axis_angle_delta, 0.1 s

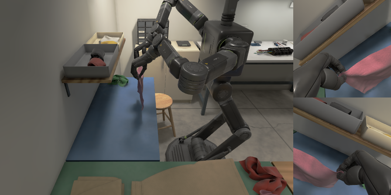R 467 -73 1086, 5 29 -95, 100 0 5, 0, tips 15 40 125, 22 52 126, 5 49 126, -13 47 121, -28 49 109. L 467 126 1089, 6 -4 -100, -100 4 -6, 0, tips 14 -43 122, 22 -54 125, 4 -54 125, -13 -50 121, -28 -52 109. Base. Camera 430 1033 1538, -1 -84 -55, -100 1 0

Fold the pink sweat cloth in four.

right position: 0.0 -0.1 0.1; rotation: -0.94 -0.04 -0.34 0.7; thumb: 0.2 1.8 -0.7; index: -0.1 -1.0 -0.4; middle: 0.0 -0.5 -0.2; ring: 0.0 0.0 0.0; little: 0.0 0.0 0.0
left position: 0.0 0.0 -0.2; rotation: -0.20 0.30 0.93 1.3; thumb: 0.1 -0.8 -0.3; index: -0.1 0.7 -0.2; middle: 0.0 0.1 -0.1; little: 0.0 0.0 0.0
base: 0.0 0.0 0.0
